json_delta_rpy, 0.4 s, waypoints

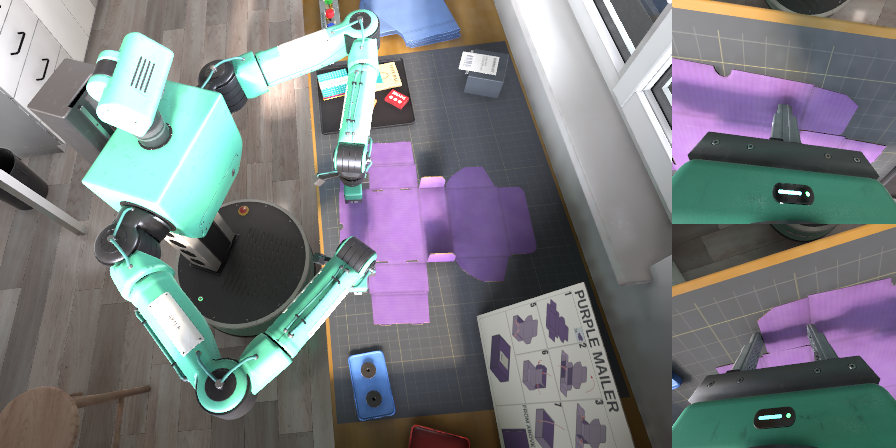R 560 -84 16, -4 8 -100, -34 94 8, 67. L 474 141 15, 0 0 -100, -35 94 0, 0. Base. Camera 700 -398 1101, -21 37 -90, 94 34 -8

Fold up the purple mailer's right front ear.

{"right": {"position": {"x": -3.0, "y": 9.3, "z": 12.6}, "rotation": {"roll": 4.3, "pitch": 1.6, "yaw": 0.4}, "grip": 0.60}, "left": {"position": {"x": 1.8, "y": -3.0, "z": -6.8}, "rotation": {"roll": -0.2, "pitch": 0.2, "yaw": 0.0}}, "base": {"forward": -0.1, "left": 0.0, "turn_left": 0.0}}
